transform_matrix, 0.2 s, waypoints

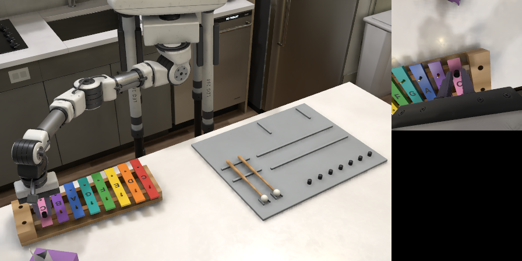R 771 -437 82, -1 -1 -100, 30 -95 1, 20. Base. Camera 1746 -129 1041, -80 11 -59, 14 99 0
matrix: 0.955 0.298 -0.006 0.771 0.298 -0.955 -0.015 -0.437 -0.010 0.012 -1.000 0.082; gripper: 0.020
base: 0.000 0.000 0.000

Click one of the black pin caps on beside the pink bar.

matrix: 0.955 0.298 -0.006 0.771 0.298 -0.955 -0.014 -0.437 -0.010 0.012 -1.000 0.087
